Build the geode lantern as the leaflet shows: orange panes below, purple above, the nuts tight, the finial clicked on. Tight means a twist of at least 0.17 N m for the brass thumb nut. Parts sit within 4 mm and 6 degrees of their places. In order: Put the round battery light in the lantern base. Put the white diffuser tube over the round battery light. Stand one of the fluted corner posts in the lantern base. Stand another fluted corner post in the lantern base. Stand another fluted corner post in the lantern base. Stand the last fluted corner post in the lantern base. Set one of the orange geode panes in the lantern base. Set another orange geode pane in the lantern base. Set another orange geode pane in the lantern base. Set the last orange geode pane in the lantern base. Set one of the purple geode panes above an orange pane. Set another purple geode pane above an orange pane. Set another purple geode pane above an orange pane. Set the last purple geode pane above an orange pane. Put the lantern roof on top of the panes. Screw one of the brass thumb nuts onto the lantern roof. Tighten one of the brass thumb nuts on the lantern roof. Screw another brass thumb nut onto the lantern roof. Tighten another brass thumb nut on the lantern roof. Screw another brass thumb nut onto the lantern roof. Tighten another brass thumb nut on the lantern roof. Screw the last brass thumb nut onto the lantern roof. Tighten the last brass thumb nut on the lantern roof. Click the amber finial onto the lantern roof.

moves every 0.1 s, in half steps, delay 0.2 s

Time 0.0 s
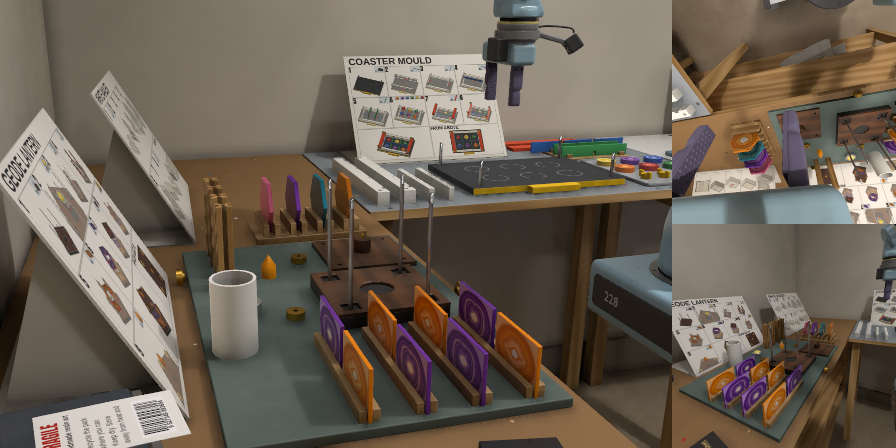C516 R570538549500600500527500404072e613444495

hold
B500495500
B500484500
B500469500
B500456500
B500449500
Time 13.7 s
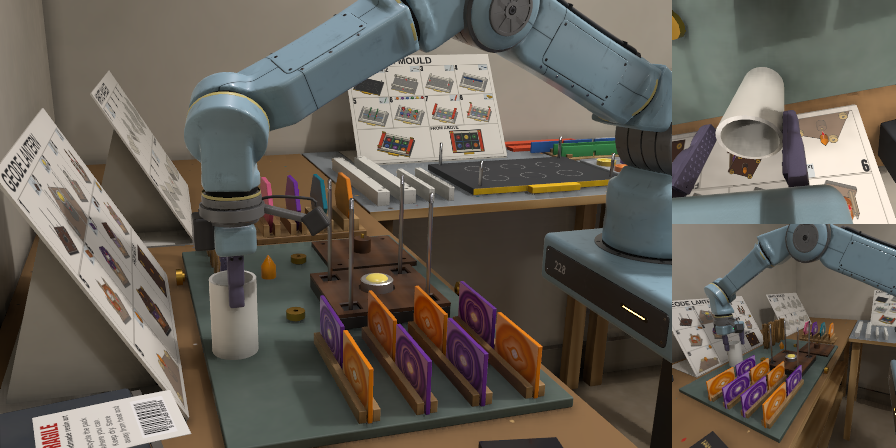C516 R471579441499600500527500404067e541499470

hold
R500500500500500500460
R500500500500500500460
R500500500500500500460
R500500500500500500460
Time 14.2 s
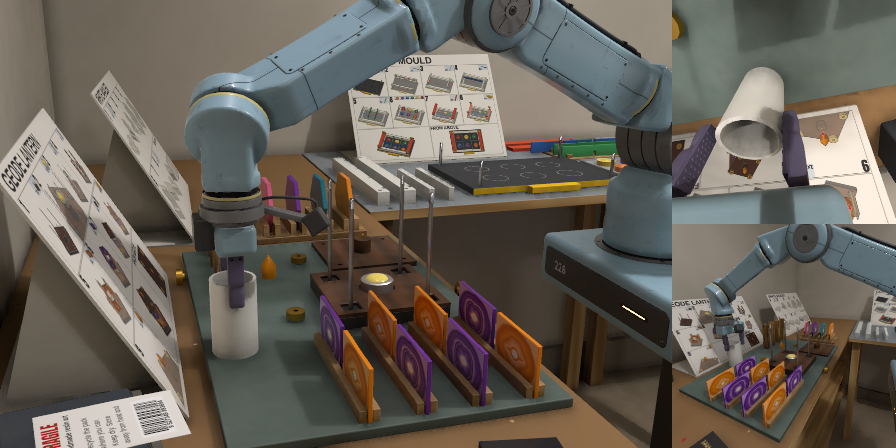C516 R471579441499600500527500404059e541499470

R500500500500500500490
R500500500500500500490
R500500500500500500490
hold
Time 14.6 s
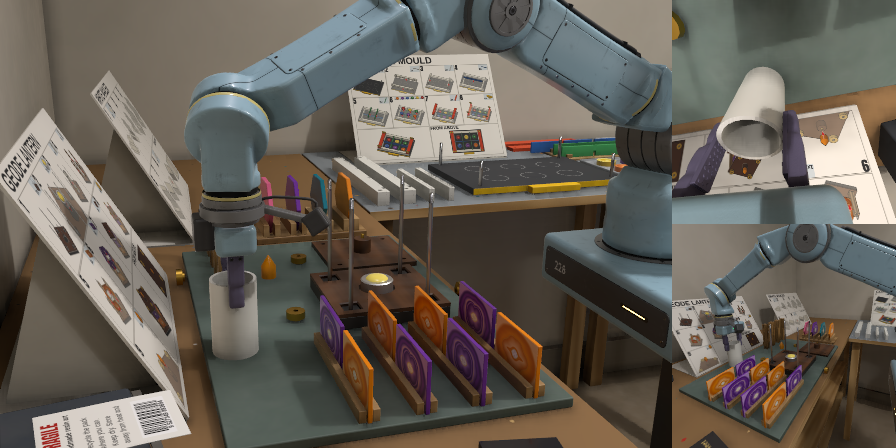C516 R471579441499600500527500404052e541499470

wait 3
R500470500
R500438500
R500404500
R500388500
R502378502
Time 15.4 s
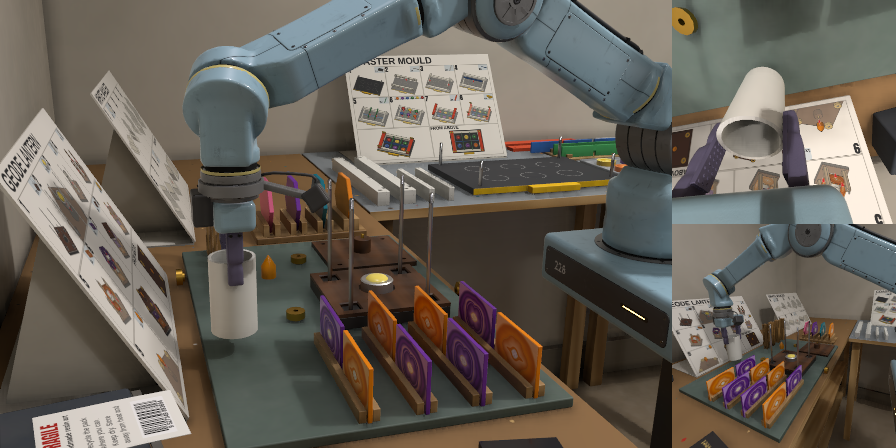C516 R471567441499600500527500404052e543494471

R508380506
R530402522e540444513
R553428543
R571456555
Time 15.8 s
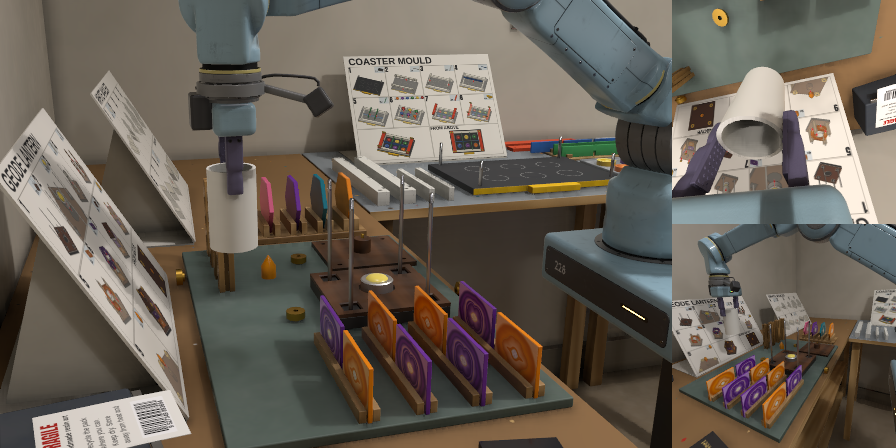C516 R474542443499600500527500404052e549484474

R575480559
R583492563
R593490571
R601492578
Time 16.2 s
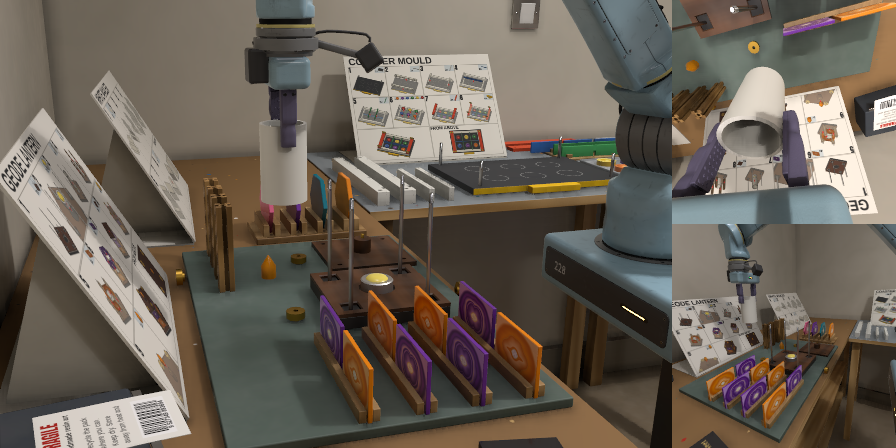C516 R490536456499600499527500404052e565465483

R599500576
R583520565
R555558545
R528592522
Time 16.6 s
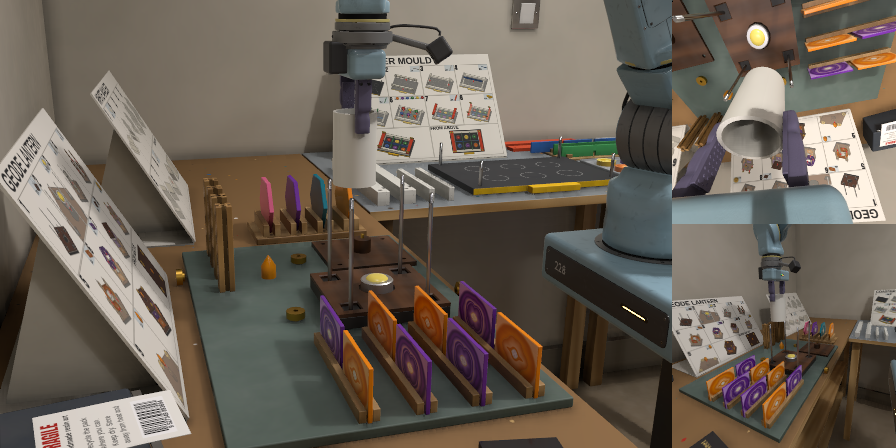C516 R510537473499600499527500404052e582452494

R510612506
R504610504
R500588502
R500560500
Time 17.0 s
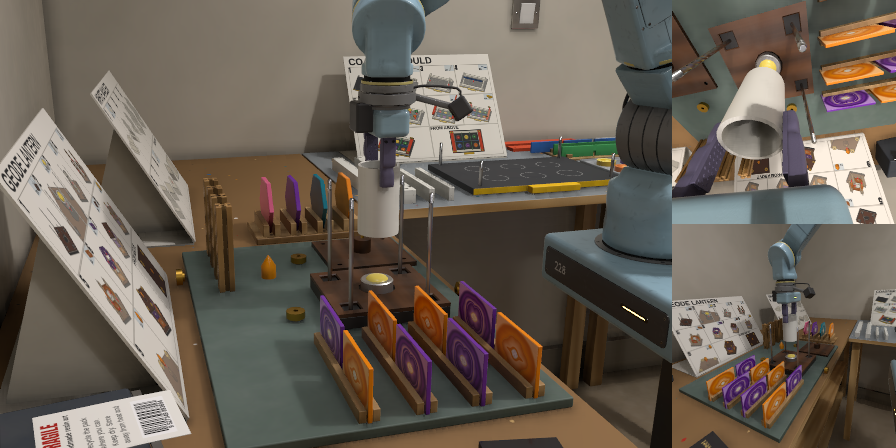C516 R514559476500600500527500404052e575456491

R500528500
hold
hold
hold
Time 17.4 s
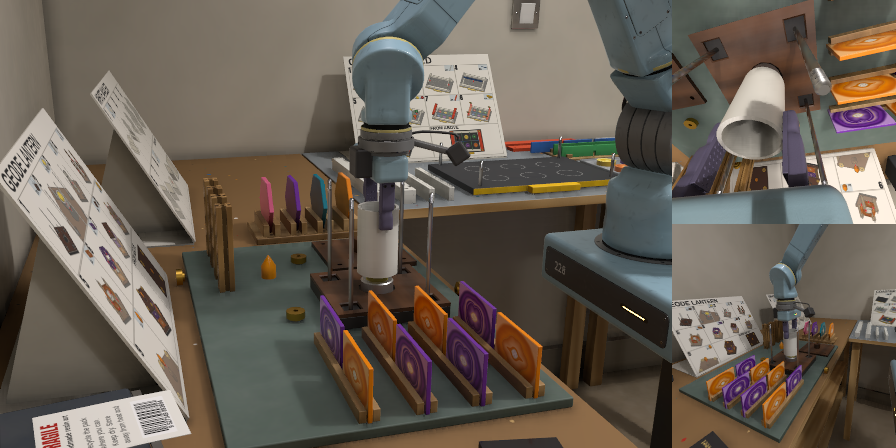C516 R514567476499600500527500404052e571459489

hold
hold
hold
R500500498
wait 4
R500506500
R500510500
